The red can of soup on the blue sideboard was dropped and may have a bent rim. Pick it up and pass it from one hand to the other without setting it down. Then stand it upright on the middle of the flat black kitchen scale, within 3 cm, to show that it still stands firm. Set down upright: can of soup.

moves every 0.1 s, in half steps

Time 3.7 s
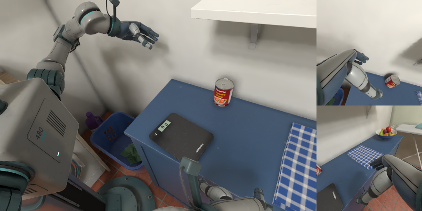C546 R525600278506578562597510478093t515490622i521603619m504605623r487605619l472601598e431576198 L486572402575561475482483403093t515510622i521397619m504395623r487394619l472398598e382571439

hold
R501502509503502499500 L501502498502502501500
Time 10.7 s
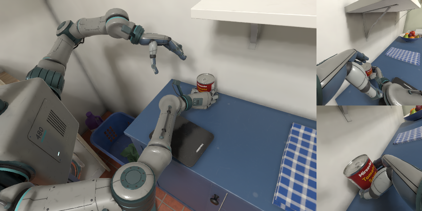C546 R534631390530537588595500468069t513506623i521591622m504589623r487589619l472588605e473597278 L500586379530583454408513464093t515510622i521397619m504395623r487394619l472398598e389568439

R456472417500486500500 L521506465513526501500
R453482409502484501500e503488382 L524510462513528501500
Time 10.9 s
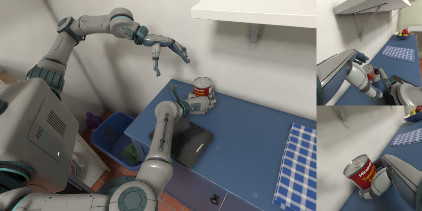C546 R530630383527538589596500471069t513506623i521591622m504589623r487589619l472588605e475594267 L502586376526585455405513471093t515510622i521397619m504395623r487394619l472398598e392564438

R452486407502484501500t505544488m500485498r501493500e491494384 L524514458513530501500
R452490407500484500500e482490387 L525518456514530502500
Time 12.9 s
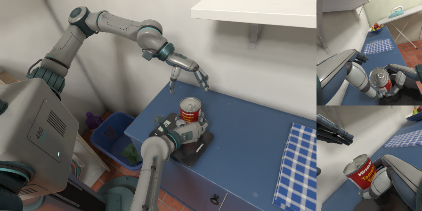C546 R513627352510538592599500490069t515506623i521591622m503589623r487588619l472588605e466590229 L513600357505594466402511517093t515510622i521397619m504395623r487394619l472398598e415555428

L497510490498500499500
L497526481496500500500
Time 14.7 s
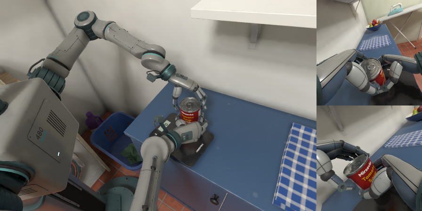C546 R513627352510538592599500490069t514506623i521591622m503589623r487588619l472588605e466590229 L513618353504593464402511517078t515495622i521397619m504407623r488411620l472410604e419559428

Lt502469496i499516504m500511500r500495500
Lt503458490i499522504m500514499
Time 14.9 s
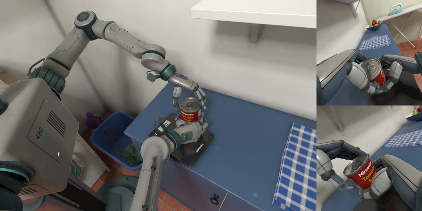C546 R513627352510538592599500490069t514506623i521591622m503589623r487588619l472588605e466590229 L513618353504593464402511517074t515493622i521399620m504409623r488408620l472408603e419559428

hold
Lt503459489i499522503m500515498r500502500l500501501
R497500501t504533494i500488501m501489499r500494500 Li499521503
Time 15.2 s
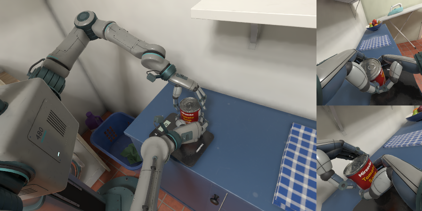C546 R513627352510538592599500490069t513506623i521591622m503589623r487588619l472588605e466590229 L513618353504593464402511517071t515492623i521401620m504410623r488408620l472407603e419559428

R497498501t502512500i500496501m500496500r500498500
R500496500t500499500i500501500m500501500r500501500l500501500 L500498500i499519503
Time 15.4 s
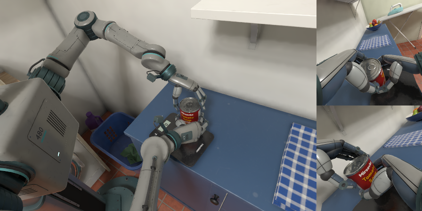C546 R513627352510538592599500490070t513505623i521592622m504590623r487589619l472588605e466590229 L513618353504593464402511517071t515492623i521402621m503410623r488409620l472408603e419559428

Rt500497500i500503500m500503500r500503500l500503499 L500496500
R498496499t501496500i500504499m500505500r500505500l500505498 L500496500
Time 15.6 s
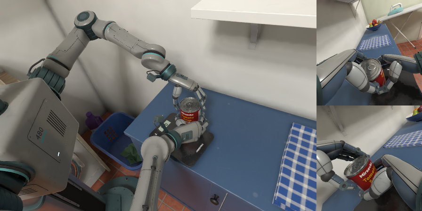C546 R513626352510537592599500490074t512503623i521593622m503591623r487590619l472589604e466590229 L513618353504593464402511517071t515492623i521401620m503410623r488409620l472408603e419559428

R498496499t502483498i501512496m500514499r500516500l500510496 L500494500
R499498497t502485498i501512496m500513500r501511501l500510496
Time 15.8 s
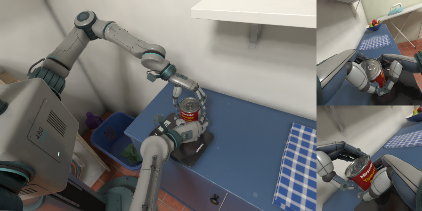C546 R513626352510537592599500490090t514494622i521600620m503599623r487600620l472595602e466590229 L513617353504593464402511517072t515492623i521401620m503410623r488409620l472408603e419559428

R496500483t501490499i501507498
R495500465t501499500r500503500l500504498
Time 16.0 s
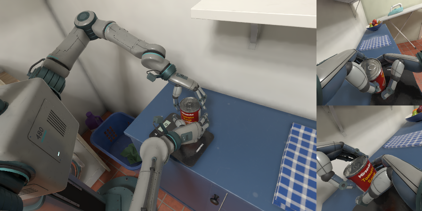C546 R513626349510538592599500490093t514488621i521605619m503605623r488603620l472600600e465590227 L513617353504593464402511517072t515492623i521401620m503410623r488409620l472408603e419559428

R495498444l500502499
R495496427l500502499 L499494497
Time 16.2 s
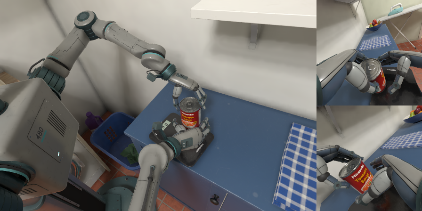C546 R512626343510538592599500489093t515489622i522604619m503605623r487605620l472601599e462589223 L513617353504593464402511517072t515492623i521401620m503410623r488409620l472408603e419559428

R499492409 L494496493500494500500
R504486400 L486496486500488500500
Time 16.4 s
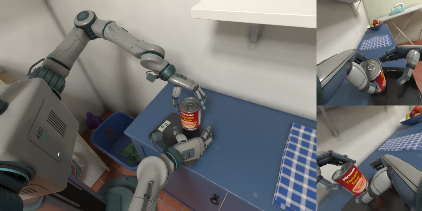C546 R513625332510538592599500489093t515490622i522604619m503605623r487605620l472602598e456587215 L512617352505593464402511514072t515492623i521401620m503410623r488409620l472408603e419558428

R510480396 L478498476503480499500
R515476400 L474498468504474500500
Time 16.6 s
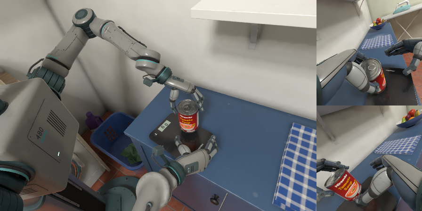C546 R514623321510538592599500489093t515490622i522604619m503605623r487605620l472602598e448585208 L510617349508593465401511507072t515492623i521401620m503410623r488409620l472408603e419556427

R515478411502500501500 L470500464503470499500e513482484
R513480425 L470506464503468499500
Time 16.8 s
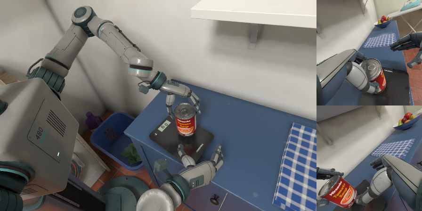C546 R515621314510537592599500489093t515490622i522604619m503605623r487605620l472602598e440583202 L507617346511594467401511498072t515492623i521401620m503410623r488409620l472408603e420554425

R511486448 L474508468503472499500
R510490465 L478510474503478499500
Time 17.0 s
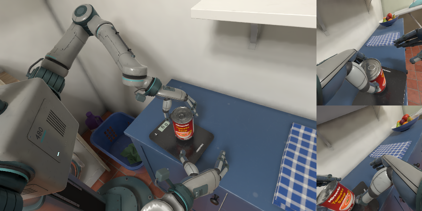C546 R517619307510537592599500489093t515490622i522604619m503605623r487605620l472602598e436582200 L504619342516594470402512486072t515492623i521401620m503410623r488409620l472408603e423552423

R505494483 L484514481503484499500
R500498494 L488516487502488501500
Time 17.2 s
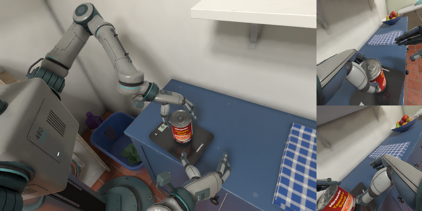C546 R517618306510537592599501489093t515490622i522604619m503605623r487605620l472602598e435582199 L503620340517594471403512481072t515492623i521401620m503410623r488409620l472408603e425551420

L494510493
R500500500
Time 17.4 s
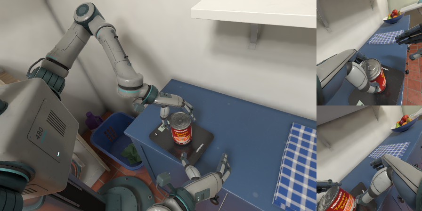C546 R517618305510537592599501489093t515490622i522604619m503605623r487605620l472602598e434582199 L502622339518594472403512478072t515492623i521401620m503410623r488409620l472408603e427551419

hold
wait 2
L498498504498500499500
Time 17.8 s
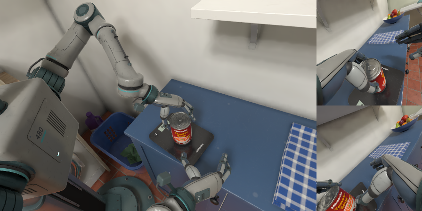C546 R517618305510537592599501489093t515490622i522604619m503605623r487605620l472602598e434582199 L502622339518594472403512479072t515492623i521401620m503410623r488409620l472408603e427551419

L498500506497500501500
L497502507
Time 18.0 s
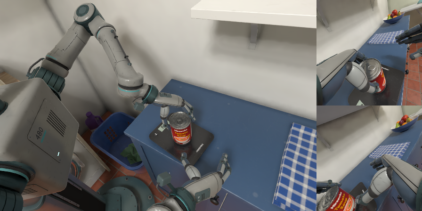C546 R517618305510537592599501489093t515490622i522604619m503605623r487605620l472602598e434582199 L502622340517594471403511479072t514492623i521401620m503410623r488409620l472408603e426551420

L496502509497500501500
L496502509497500501500i499519503m502514499
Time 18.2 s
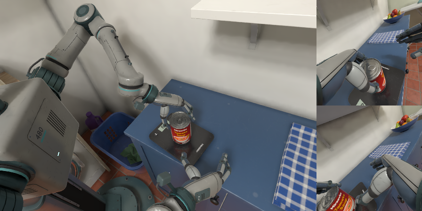C546 R517618305510537592599501489093t515490622i522604619m503605623r487605620l472602598e434582199 L502623341517594470403511478072t515492623i521401620m503410623r488409620l472408603e426552421

L497502507
L498500506499500502500
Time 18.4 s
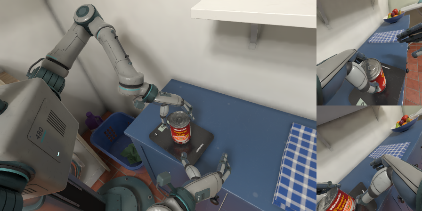C546 R517618306510538592599501489093t515490622i522604619m503605623r487605620l472602598e434582199 L502623341516594470403510478072t515492623i521401620m504409623r488409620l472408603e425552421

L500500506497500503500
L500502506
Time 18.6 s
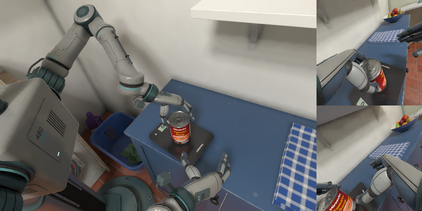C546 R517618305510537592599501489093t515490622i522604619m503605623r487605620l472602598e434582199 L502624342515594469403509478072t515492623i521401620m504409623r488409620l472408603e425553422

L498506504
L498506499
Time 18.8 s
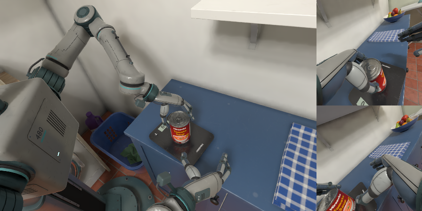C546 R517618305510538592599501489093t515490622i522604619m503605623r487605620l472602598e434582199 L502624343515594468403508478072t514492623i521401620m504409623r488409620l472408603e424553422

L498506499
L500498500
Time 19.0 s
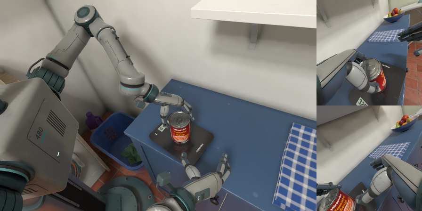C546 R517618305510537592599501489093t515490622i522604619m503605623r487605620l472602598e434582199 L502625342515594468403509478072t515492623i521400620m504409623r488409620l472408603e425554422

hold
L500498500
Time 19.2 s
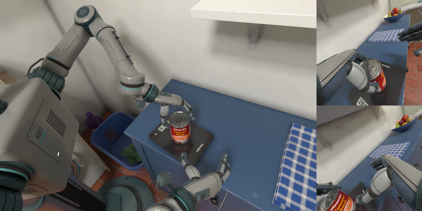C546 R517618305510538592599501489093t515490622i522604619m503605623r487605620l472602598e434582199 L502625342515594468403508478072t515492623i521400620m504409623r488409620l472408603e425553422

hold
hold
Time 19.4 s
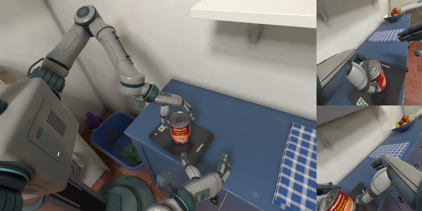C546 R517618305510538592599501489093t515490622i522604619m503605623r487605620l472602598e434582199 L502625342515594468403508478072t515491623i521400620m504409623r488409620l472408603e425553422

hold
Lt504461490i498518503
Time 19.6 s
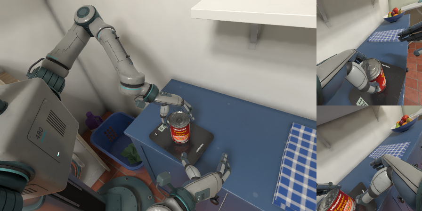C546 R517618305510538592599501489093t515490622i522604619m503605623r487605620l472602598e434582199 L502625342515594468403508478072t515491623i521400620m504409623r488409620l472408603e425553422

L498500499t502480498i499508502m500507500
Lt500501500i500499500m500499500
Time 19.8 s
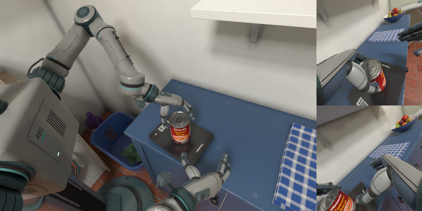C546 R517618305510538592599501489093t515490622i522604619m503605623r487605620l472602598e434582199 L502625342515594468403508478072t515492623i521400620m504409623r488409620l472408603e425553422

Lt500502500i500498499m500498500r500497500l500498499
Lt500504500m500496500r500495500l500496498
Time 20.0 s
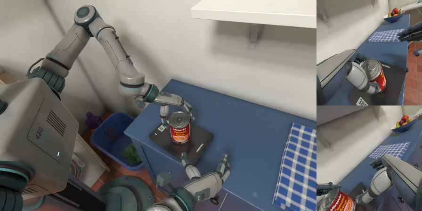C546 R517618305510538592599501489093t515490622i522604619m503605623r487605620l472602598e434582199 L501625342515594468403508478076t515494623i521398620m504408623r488409620l472408603e425553422

L500500500t500516499m500488500r500488500l500492496
Lt500518499i500499500m500487500r500488500l500492496
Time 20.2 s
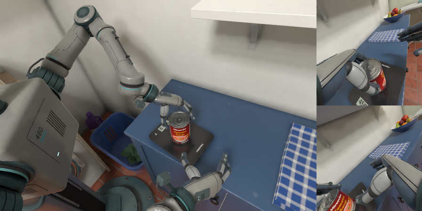C546 R517618305510537592599501489093t515490622i522604619m503605623r487605620l472602598e434582199 L501625342515594468403508478082t515498623i521397619m504404623r488404620l472404602e425553422

Lt500513499m500490500
Lm500496500
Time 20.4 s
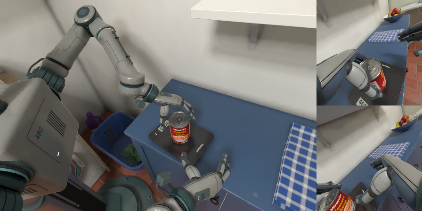C546 R517618305510538592599501489093t515490622i522604619m503605623r487605620l472602598e434582199 L501625342515594468403508478093t515510622i521397619m504395623r488396620l472400599e425553422

L500490500
L500474500t500499500
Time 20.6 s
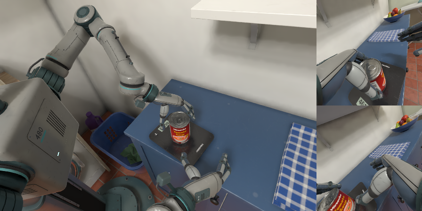C546 R517618305510538592599501489093t515490622i522604619m503605623r487605620l472602598e434582199 L501624342515594468403508478093t515511622i521397619m504394623r488395620l472399599e424553422

L497452501
L497432501
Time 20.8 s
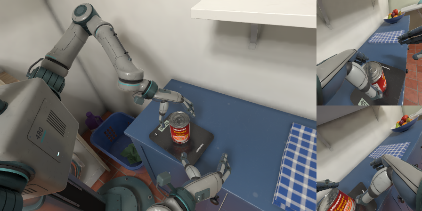C546 R517618305510537592599501489093t515490622i522604619m503605623r487605620l472602598e434582199 L501619342515594468403508478093t515510622i521397619m503394623r488395620l472399599e423551422

L491424518
L481424546502500501500
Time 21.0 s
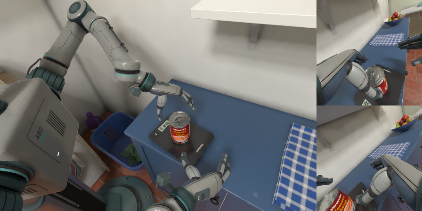C546 R517618305510537592599501489093t515490622i522604619m503605623r487605620l472602598e434582199 L501611344516594468403509478093t515510622i521397619m503394623r488395620l472399599e418548423

L469438571
L462458588
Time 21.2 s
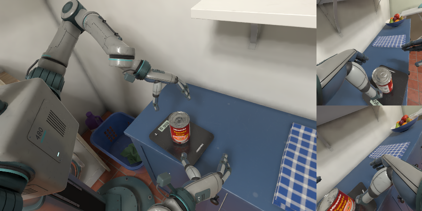C546 R517618305510537592599501489093t515490622i522604619m503605623r487605620l472602598e434582199 L497603351516594469403509478093t515510622i521397619m503394623r488395620l472399599e409549428

L462472586
L467478575
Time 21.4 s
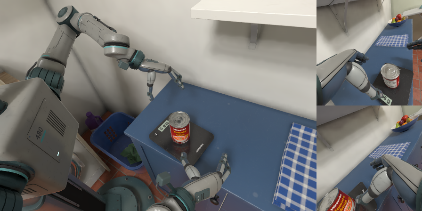C546 R517618306510537592599500489093t515490622i522604619m503605623r487605620l472602598e434582199 L493600361516594468403509478093t515510622i521397619m503394623r488395620l472399599e400555434

L475484557
L481490540
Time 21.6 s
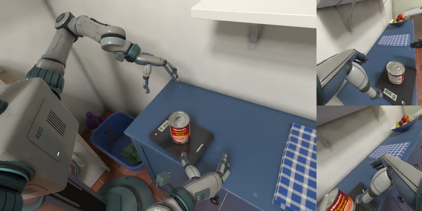C546 R517618305510537592599500489093t515490622i522604619m503605623r487605620l472602598e434582199 L490598367516594468403509478093t515510622i521397619m503394623r488395620l472399599e393560437

L490496524
L498498510
